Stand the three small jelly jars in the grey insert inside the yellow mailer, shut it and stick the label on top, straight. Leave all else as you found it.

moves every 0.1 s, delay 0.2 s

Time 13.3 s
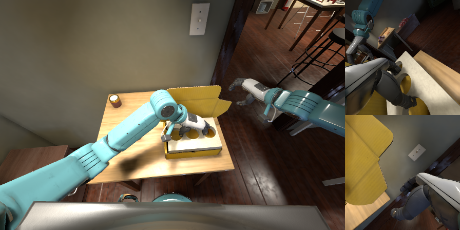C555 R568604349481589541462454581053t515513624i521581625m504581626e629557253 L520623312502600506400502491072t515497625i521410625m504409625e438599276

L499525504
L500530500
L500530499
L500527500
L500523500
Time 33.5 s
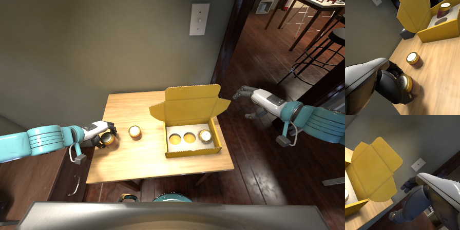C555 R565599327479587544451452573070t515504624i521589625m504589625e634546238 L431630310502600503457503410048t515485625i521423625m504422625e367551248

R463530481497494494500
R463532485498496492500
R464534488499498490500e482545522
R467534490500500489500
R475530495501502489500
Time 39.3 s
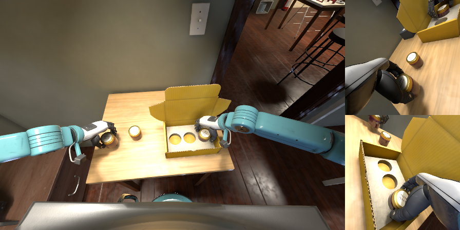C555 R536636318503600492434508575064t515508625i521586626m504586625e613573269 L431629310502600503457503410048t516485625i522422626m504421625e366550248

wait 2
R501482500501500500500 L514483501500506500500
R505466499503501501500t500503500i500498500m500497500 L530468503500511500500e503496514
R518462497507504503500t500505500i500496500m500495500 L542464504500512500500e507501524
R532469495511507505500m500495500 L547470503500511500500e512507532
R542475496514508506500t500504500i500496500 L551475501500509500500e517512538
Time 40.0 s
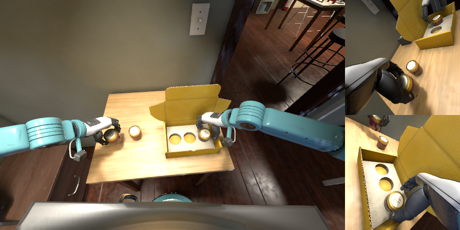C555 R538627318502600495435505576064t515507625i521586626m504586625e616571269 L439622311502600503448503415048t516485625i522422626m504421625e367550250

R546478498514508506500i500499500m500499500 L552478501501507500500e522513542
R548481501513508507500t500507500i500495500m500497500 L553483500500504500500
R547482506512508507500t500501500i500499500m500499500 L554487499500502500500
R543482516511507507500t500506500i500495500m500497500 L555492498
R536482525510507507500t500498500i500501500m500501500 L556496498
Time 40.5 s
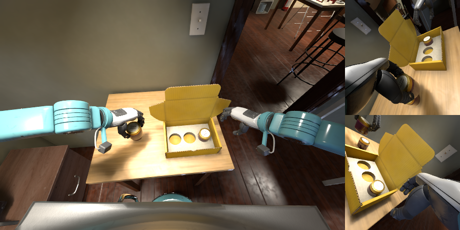C555 R560614318492598519447480582052t515514625i521581626m504581625e631556248 L466610311502600502438503422048t516485625i522422626m504421625e377556270

R524483535509506506500 L556500500500498500500e553518539
R511484543509504506500 L556502503500497500500e556515534
R499487546507503505500 L555504507501496499500e558514528
R492491544505502504500 L555505509501495499500e558514521
R488496536504501503500 L553508511500494500500e558512516
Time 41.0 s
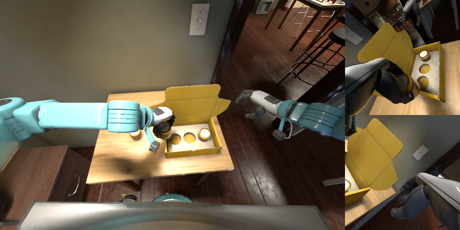C555 R572606335484592537459460582053t515513625i521581626m504581625e633549242 L495610311501600502440503420048t516485625i522422626m504421625e402566292

R488500526503500502500 L550512512500494500500e555510509
R492502514 L538522510500495500500e541513501
L524530507501496499500e525515495
L510535503e510517492
L502533501e502515492
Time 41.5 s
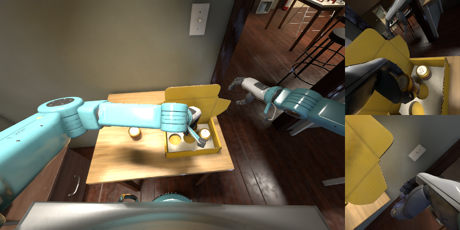C555 R567604350481589541461455580053t515513625i521581626m504581625e628558253 L519618317501600502448502414048t516485625i522422626m504421625e430572298

L499521500
hold
hold
hold
hold
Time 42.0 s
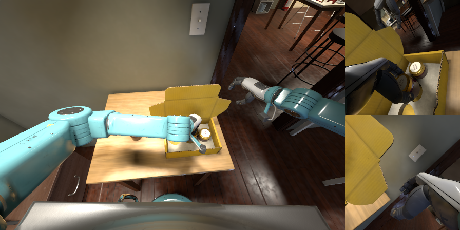C555 R567604350481589541461455580053t515513625i521581626m504581625e628558254 L520628317502600503449503414048t516485625i522422626m504421625e433578295

hold
L499505499
L498511498
L498513498
L499512499
L499511500
L500510500t500488498i499508498m500504499
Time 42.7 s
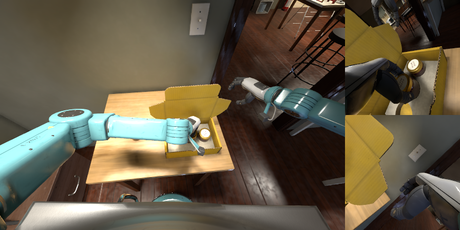C555 R568604350481589541461455580053t515513625i521581626m504581625e628558253 L520632317502600503449503414048t516485625i522422626m504421625e433580294

L500506500t500496500i500503500m500501500
Lt500501500i500499500m500499500
Lt500501500i500499500
Lt500501500i500498500m500498500
Lt500502500i500498500m500497500
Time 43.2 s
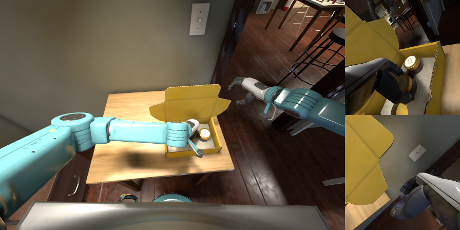C555 R567604350481589541461455580053t515513625i521581626m504581625e628558254 L520636317502600503449503414052t516487625i522420626m504420625e433582293

Lt500506500i500494500m500494500
Lt500507500i500493500m500493500
Lm500496500
Lm500498500
hold
Lt499500500
hold
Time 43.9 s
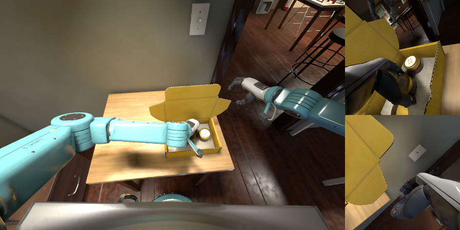C555 R567604350481589541461455580053t515513625i521581626m504581625e628558253 L520636317502600503449503414067t515494625i522413626m504413625e433581293

hold
L498481499499500500500
L493462497t500504500i499495500m500495500e491483510
L479458492498502499500t500506500i499494500m500494500e475479509
L464467487497504498500e458482502
R499500500 L453476484497505498500e447485494
L449483482498505499500e444486487
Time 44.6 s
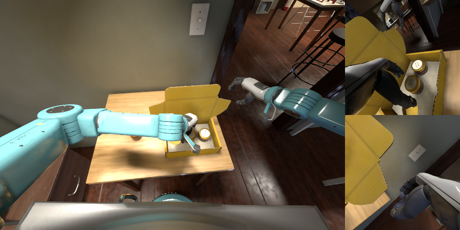C555 R567604350481589541461455580053t515513625i521581626m504581625e628558254 L514623314503600501448502415076t515498625i521408626m504408625e428576296

L447489482499505499500e442486480
L446495484500505500500e441484474
L444500489500505500500
L444504496501504500500
L446507507501503501500
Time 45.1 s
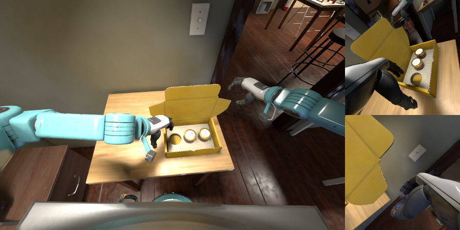C555 R567604350481589541461455580053t515513625i521581626m504581625e628558254 L487616306505600500440503420079t515500625i521407626m504407625e399569288

L450509519501502501500
L457511531501500501500
L464513536501499501500
L474515531501498501500
L484517521500497501500
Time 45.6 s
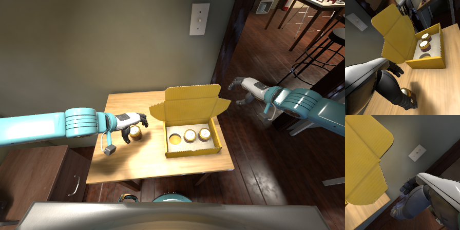C555 R567604350481589541461455580053t515513625i521581626m504581625e628558254 L462620314504600501437504422079t515500625i521407626m504407625e378559270

L493512511
L498505504500499501500
hold
L500500499
hold
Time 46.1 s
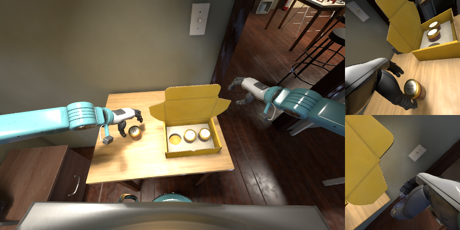C555 R567604350481589541461455580053t515513625i521581626m504581625e628558254 L456626322503600502440503420079t515500625i521407626m504407625e377558270

L500507500t500497500i500503500m500505500e501500502
L500519500
L501526500m500505500
L500526499t500498500i500503500
L500518500t500498500
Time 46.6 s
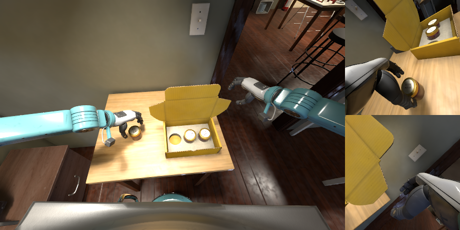C555 R567604350481589541461455580053t515513625i521581626m504581625e628558254 L456631322503600502440503420073t515498625i521409626m504411625e378559270

L500509500i500503500
Lt500498500
Lt500502500i501498500
Lt500497500i500501500m500502500
Lt500500499i500501500
Lt500498500i500503500m500505500
Lt500497500i500503500m500505500
